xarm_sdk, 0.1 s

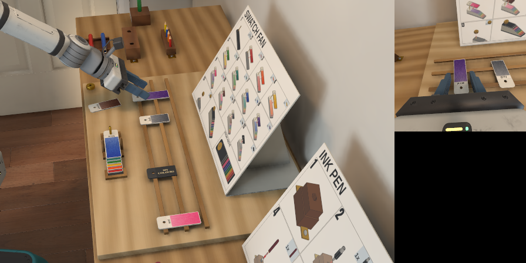R 589 243 50, 74 22 -63, 28 -96 -1, 45. Camera 861 -1154 1003, -7 79 -61, 100 9 0
arm.set_servo_cartesian([588.9, 243.3, 49.5, -179.2, -50.6, 15.5])
arm.set_gripper_position(346)

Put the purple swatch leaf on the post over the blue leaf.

arm.set_servo_cartesian([590.0, 243.7, 39.0, -179.2, -49.8, 15.8])
